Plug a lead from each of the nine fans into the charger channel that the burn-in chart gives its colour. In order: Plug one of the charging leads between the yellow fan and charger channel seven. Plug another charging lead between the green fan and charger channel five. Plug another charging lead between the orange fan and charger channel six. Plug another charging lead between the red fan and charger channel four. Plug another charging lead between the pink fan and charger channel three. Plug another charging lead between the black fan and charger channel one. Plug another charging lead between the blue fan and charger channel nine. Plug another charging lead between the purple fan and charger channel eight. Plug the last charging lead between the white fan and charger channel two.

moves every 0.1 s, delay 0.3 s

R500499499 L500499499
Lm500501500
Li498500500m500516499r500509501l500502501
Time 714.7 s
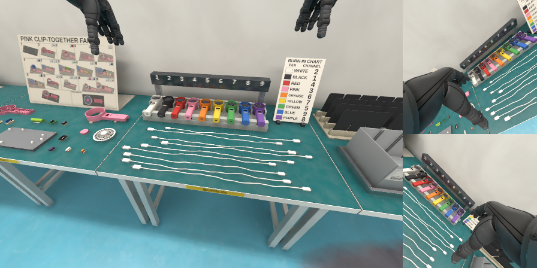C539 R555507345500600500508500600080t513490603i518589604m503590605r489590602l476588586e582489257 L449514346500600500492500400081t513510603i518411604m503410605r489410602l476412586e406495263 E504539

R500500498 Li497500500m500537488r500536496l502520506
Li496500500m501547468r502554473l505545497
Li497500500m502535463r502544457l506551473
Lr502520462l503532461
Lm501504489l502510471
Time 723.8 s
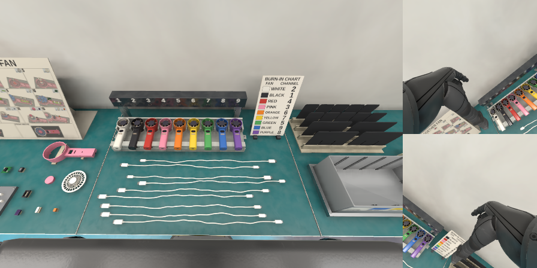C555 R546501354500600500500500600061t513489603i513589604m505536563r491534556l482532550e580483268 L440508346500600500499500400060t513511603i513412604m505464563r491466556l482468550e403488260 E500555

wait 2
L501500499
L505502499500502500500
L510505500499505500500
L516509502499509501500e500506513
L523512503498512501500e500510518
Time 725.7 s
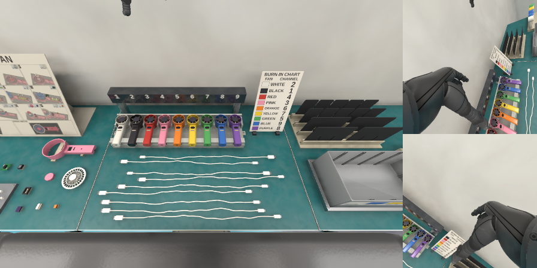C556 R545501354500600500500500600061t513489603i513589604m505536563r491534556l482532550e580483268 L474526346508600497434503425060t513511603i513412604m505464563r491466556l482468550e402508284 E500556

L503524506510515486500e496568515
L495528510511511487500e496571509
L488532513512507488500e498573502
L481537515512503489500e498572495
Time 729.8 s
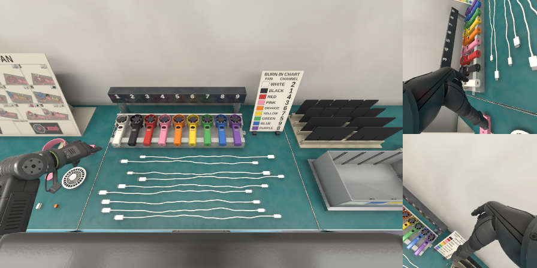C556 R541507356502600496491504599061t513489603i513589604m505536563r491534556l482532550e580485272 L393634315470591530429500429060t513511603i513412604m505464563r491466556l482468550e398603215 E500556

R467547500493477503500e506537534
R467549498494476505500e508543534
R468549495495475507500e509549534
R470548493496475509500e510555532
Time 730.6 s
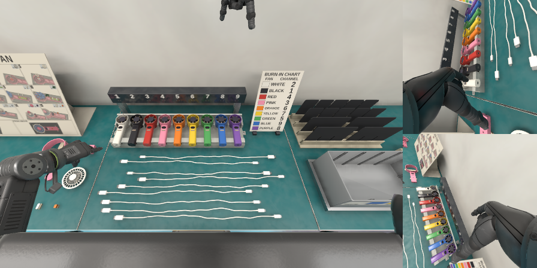C556 R518539356500598482440514579061t513489603i513589604m505536563r491534556l482532550e584509294 L393634315470591530429500429060t513511603i513412604m505464563r491466556l482468550e398602215 E500556

R504536497505486517500e515577504
R512537499507489517500e514577496
R519540500509491516500e513577488
R524545499510493514500e511576481
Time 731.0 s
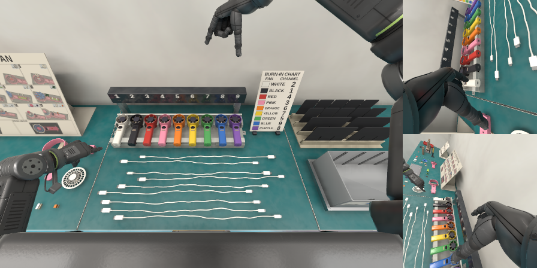C556 R513553354486598483421500562061t513489603i513589604m505536563r491534556l482532550e589533301 L393634315470591530429500429060t513511603i513412604m505464563r491466556l482468550e398602215 E500556

R527550498512495511500e509574474
R529555495513496508500e507571467
R532559492514497505500e505567461
R537560490514499503500e504562455
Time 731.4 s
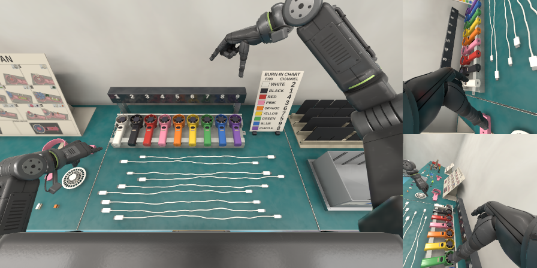C556 R519568354470595491417478551061t513489603i513589604m505536563r491534556l482532550e594560297 L393634315470591530429500429060t513511603i513412604m505464563r491466556l482468550e398602215 E500556

R542561487514502500500e505555449
R547560484514504497500e505548445
R551558480513505493500e505540442
R554556476512506490500e505532441
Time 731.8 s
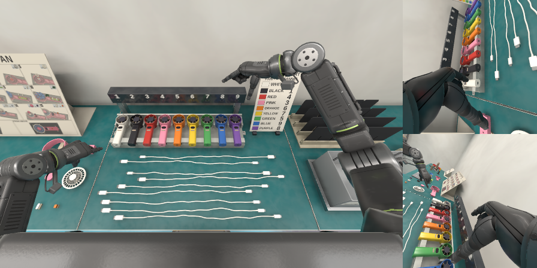C556 R530588353463593507418464544060t513489603i513589604m505536563r491534556l482532550e597585284 L393634315470591530429500429060t513511603i513412604m505464563r491466556l482468550e398602215 E500556

R556552472510506487500e505525441
R557548469509505485500e505518442
R556543467507505484500e505512445
R554538465506504483500e505506448
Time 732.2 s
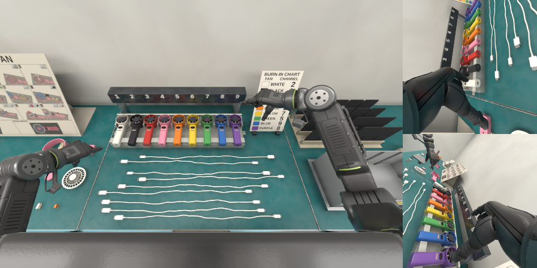C556 R546606347470593522418463543060t513489603i513589604m505536563r491534556l482532550e598600263 L393634315470591530429500429060t513511603i513412604m505464563r491466556l482468550e398602215 E500556

R551533465504503482500e505502452
R547527466503502483500e504498456
R542522468502502484500e504496461
R537517470501501485500e503495466
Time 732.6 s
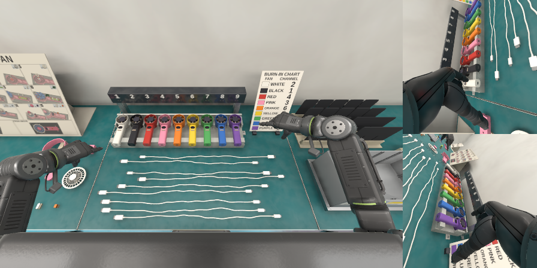C556 R569624335491594534415475546060t513489603i513589604m505536563r491534556l482532550e600606243 L393634316470591530429500429060t513511603i513412604m505464563r491466556l482468550e398603215 E500556

R531512474501501486500e503494472
R525509478500500489500e503494478
R519506483500500491500e502495484
R513504488500500494500
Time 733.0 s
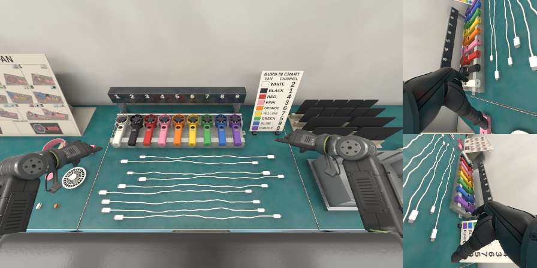C556 R585632324510592537412490547060t513489603i513589604m505536563r491534556l482532550e601605228 L393634316470591530429500429060t513511603i513412604m505464563r491466556l482468550e398603215 E500556

R507502494
hold
hold
hold
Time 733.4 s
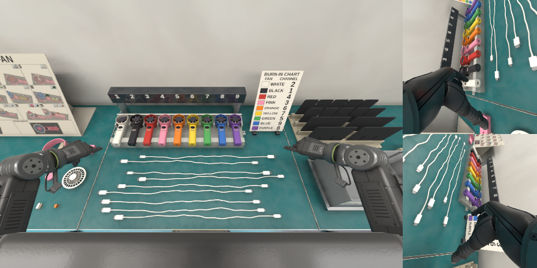C556 R592634319519591538412499547060t513489603i513589604m505536563r491534556l482532550e602603221 L393634316470591530429500429060t513511603i513412604m505464563r491466556l482468550e398603216 E500556

R499502500500502499500t500505501i500496501 L504501500499497499500t500495501i500505501
R497505501501505498500t500509500i500491499 L509503502498494499500
R494511502501511497500t500511496i500488494 L518507504496489498500t500495501i500505501
R492517504502515496500t500512489i500486487 L525510505494485498500t500494501i500502500
R490520506503518496500t500512487i500489488 L530512507494482497500t500482502i500512501m500500498r500500498l501499498
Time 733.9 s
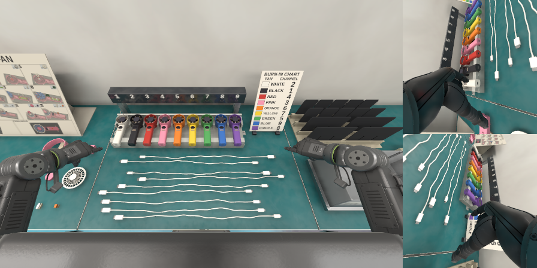C556 R592634319521590537412500548056t513492604i513586605m505536563r491534556l482532550e602603221 L394634316470591529430500428056t513508604i513416605m505464563r491466556l482468550e398603216 E500556

R489522506504519495500t500511491i500490493 L532512507493480497500t500499500i500497499m500500499r501500500l501500500
R488522506504520494500t501511495i501490498 L533512508493480497500t500488501i500506501m500500499r500500499l501500499e521517518
R488522506504521494500t501510499i501495500 L533512508493480497500t500508498i499487497m500500501r500500501l500500501e512511519
R488522506503521494500t501504499i501495500 L534513508493480496500t500498500i500496499e505506521
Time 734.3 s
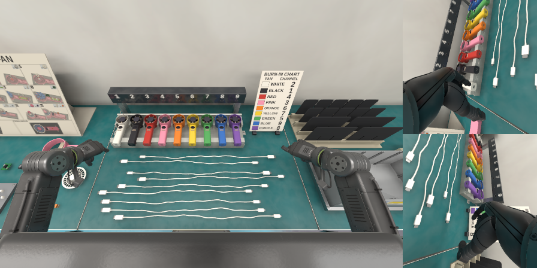C556 R590639320530589535421502561034t513507595i513569593m505536563r491534556l482532550e596608219 L401637317468593519442497418043t513500605i513425608m505464562r491466555l482467550e403608219 E500556

R488522506503521495500t500501500 L534513507493479496500t500487499i500509500m500500498r500500498l500500499e503505523
R489521507503520494500e451517507 L535513508493479496500t501472498i501524499l500500498e504505525
R491520508504520494500t500501500i500499500e457513508 L535513508494480497500t501477498i501519499m500500497l501500498e506505528
R494519509504521494500t500500499i500498500e463510511 L535514509494482497500t501489499i501508499m500500497r500500498l501500498e485491535
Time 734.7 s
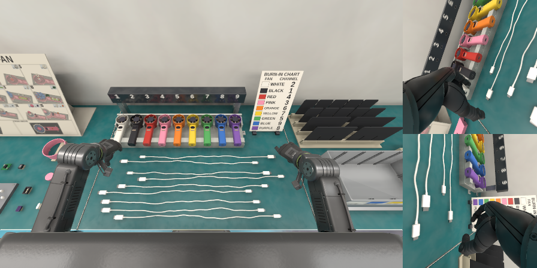C556 R586648323545585528441504581018t514518591i514560592m505536563r491534556l482532550e580616219 L414643320470595500467490406040t513497605i513425608m505464562r492466555l482467550e408613226 E500556

R495518510504521494500t500506498i501493497m500500498r500500498l501501498e465508514 L531516508494483497500t500499500i500497500r500500498l501500498e465476542
R496516511503521494500t500501500i500498500m500500499r500500499l501500500e467506518 L520522507495487498500t500502500i500494500m500500497r500500498l500500498e471478535
R496516511503520494500t501506499i501495498m500500498r500500498l501500499e469505520 L510528507497491498500t500502500r500500498l500500498e491491522
R497515511503520495500t500499501i499504502m500500501r500500501l500500501e473503521 L505530507t500501500m500500497r500500498l500500498
